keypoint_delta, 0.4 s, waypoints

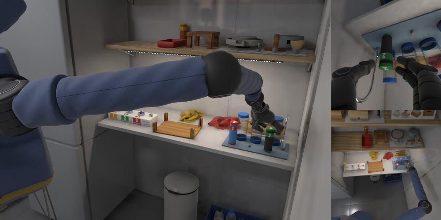R 510 521 1171, 51 75 43, -65 0 76, 55, tips 0 -39 177, 15 38 178, -15 38 178. Base. Camera 652, 0 34 94, 100 0 0

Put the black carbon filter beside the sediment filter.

R508509506486500517514501483t500509500i500492500m500491500 B500500500
